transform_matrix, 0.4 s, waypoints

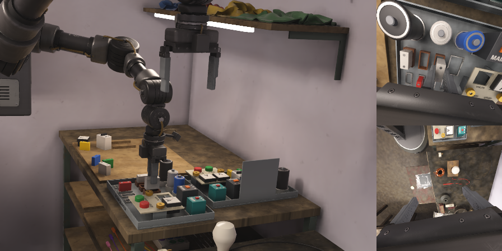R 461 -478 448, 0 0 -100, 97 26 0, 110. L 502 -45 63, 0 0 -100, 10 -99 0, 19. Camera 128 -1478 628, 31 92 -25, 95 -30 7
right matrix: -0.261 0.965 0.003 0.461 0.965 0.261 0.000 -0.478 -0.001 0.003 -1.000 0.448; gripper: 0.110
left matrix: 0.995 0.102 0.002 0.502 0.102 -0.995 -0.001 -0.045 0.002 0.001 -1.000 0.063; gripper: 0.019

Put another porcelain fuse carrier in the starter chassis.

right matrix: -0.261 0.965 0.003 0.461 0.965 0.261 -0.001 -0.477 -0.002 0.003 -1.000 0.448
left matrix: 0.994 0.111 0.002 0.504 0.111 -0.994 -0.001 -0.043 0.002 0.001 -1.000 0.055; gripper: 0.008
